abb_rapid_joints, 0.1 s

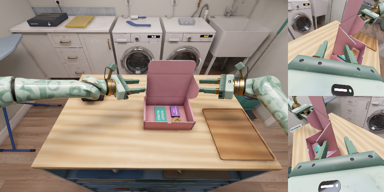R joints 32 46 -19 85 130 -71 -47, 555 -260 170, 43 84 -34, 89 -45 1, 52. L joints 88 38 -109 96 49 6 27, 555 20 169, 42 -85 -32, -89 -45 -1, 52. Torso joints 377. Base. Head 0 47. Camera 132 0 554, 68 0 -73, 0 -100 0
T_ROB_R: MoveAbsJ [32.2,46.1,-18.9,85.2,129.6,-70.8,-46.7], vmax, fine, tool0;
T_ROB_R: g_MoveTo 51.8;
T_ROB_L: MoveAbsJ [87.5,37.9,-109.3,95.6,49.5,6.1,27.1], vmax, fine, tool0;
T_ROB_L: g_MoveTo 52.3;
Set_torso [377.1];
Set_base [0.0,0.0,0.0];
Set_head [-0.1,47.0];

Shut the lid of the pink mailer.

T_ROB_R: MoveAbsJ [39.6,42.2,-23.1,76.8,136.0,-82.3,-49.0], vmax, fine, tool0;
T_ROB_R: g_MoveTo 52.0;
T_ROB_L: MoveAbsJ [98.9,28.8,-126.9,86.4,40.2,25.8,34.5], vmax, fine, tool0;
T_ROB_L: g_MoveTo 52.4;
Set_base [0.0,0.1,0.0];
